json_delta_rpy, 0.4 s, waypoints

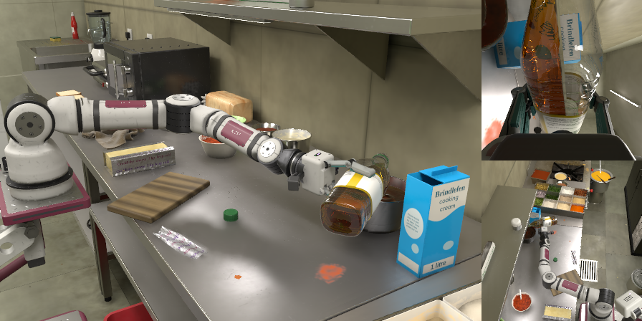R 840 -667 152, 22 -97 -3, -10 -5 99, 70. Camera 205 -1295 545, 46 81 -36, 87 -49 -1

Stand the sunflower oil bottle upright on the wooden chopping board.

{"arm": {"position": {"x": 5.1, "y": 2.0, "z": -22.7}, "rotation": {"roll": 6.5, "pitch": -11.8, "yaw": -0.7}, "grip": 0.54}}
